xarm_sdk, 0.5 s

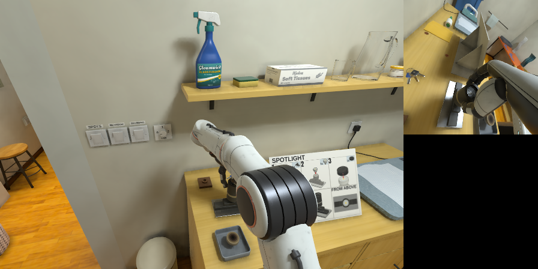R 654 161 1021, 0 0 -100, 7 -100 0, 52, tips 21 30 176, 34 102 178, 9 103 178, -14 61 80, -31 59 72. Base. Camera 31 176 1599, 86 18 -48, 20 -98 0
arm.set_servo_cartesian([654.1, 161.0, 1020.8, -180.0, 0.1, 4.1])
arm.set_gripper_position(322)
arm.move_thumb(21.0, 29.9, 176.3)
arm.move_index(33.8, 102.3, 178.0)
arm.move_middle(9.0, 103.2, 178.0)
arm.move_ring(-14.2, 60.8, 79.6)
arm.move_little(-31.0, 59.1, 72.4)
base.move(0.0, 0.0, 0.0)

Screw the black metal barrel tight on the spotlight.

arm.set_servo_cartesian([653.6, 161.3, 1022.0, -180.2, 0.0, 33.1])
arm.set_gripper_position(384)
arm.move_thumb(21.1, 23.9, 176.4)
arm.move_index(33.9, 108.6, 178.0)
arm.move_middle(8.9, 110.0, 178.2)
arm.move_ring(-14.1, 59.8, 80.9)
arm.move_little(-31.0, 59.1, 73.4)
base.move(0.2, -0.1, 0.0)
